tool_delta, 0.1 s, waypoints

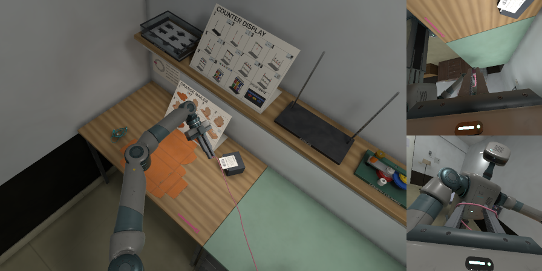R 351 1019 22, -95 -1 -31, -30 -24 92, 53. L 165 1143 674, 52 58 -63, 77 0 64, 11. Base. Camera 2308, 9 82 57, 99 -11 0

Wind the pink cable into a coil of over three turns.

R389478507503481503500 L400507438486501490489 B500499499
